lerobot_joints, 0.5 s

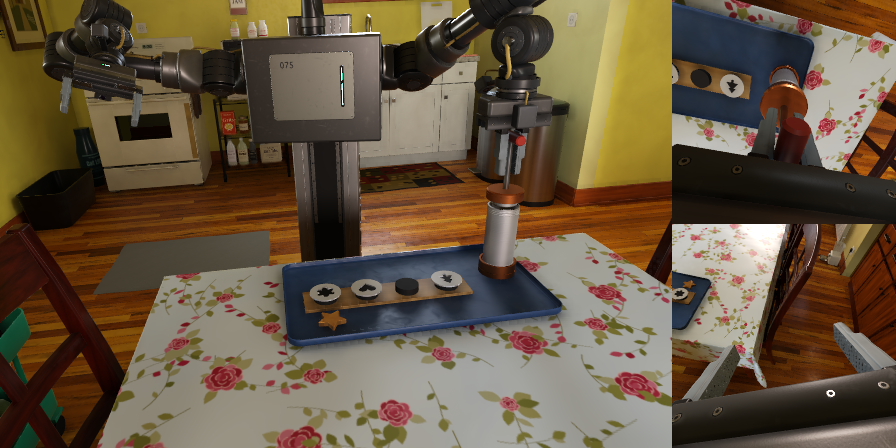R joints 116 76 -79 138 -73 -10 -64, 499 -363 317, 79 21 -58, 46 -83 32, 110. L joints 130 38 -134 89 -75 30 146, 552 397 212, 0 0 -100, -22 97 0, 17. Torso joints 627. Base. Camera 1356 174 458, -91 -10 -40, -9 100 -4
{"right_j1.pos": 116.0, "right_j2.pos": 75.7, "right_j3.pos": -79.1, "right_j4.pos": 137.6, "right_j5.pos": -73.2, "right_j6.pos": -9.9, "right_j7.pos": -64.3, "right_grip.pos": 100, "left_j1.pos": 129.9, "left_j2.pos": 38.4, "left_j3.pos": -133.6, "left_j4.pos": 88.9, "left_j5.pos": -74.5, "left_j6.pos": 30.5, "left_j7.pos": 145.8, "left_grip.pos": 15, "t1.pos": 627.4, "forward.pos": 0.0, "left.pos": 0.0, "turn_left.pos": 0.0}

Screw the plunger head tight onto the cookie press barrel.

{"right_j1.pos": 115.9, "right_j2.pos": 75.7, "right_j3.pos": -79.1, "right_j4.pos": 137.6, "right_j5.pos": -73.2, "right_j6.pos": -9.9, "right_j7.pos": -64.3, "right_grip.pos": 100, "left_j1.pos": 127.6, "left_j2.pos": 39.5, "left_j3.pos": -133.0, "left_j4.pos": 90.2, "left_j5.pos": -73.0, "left_j6.pos": 28.1, "left_j7.pos": 147.1, "left_grip.pos": 8, "t1.pos": 627.4, "forward.pos": 0.0, "left.pos": 0.0, "turn_left.pos": 0.0}
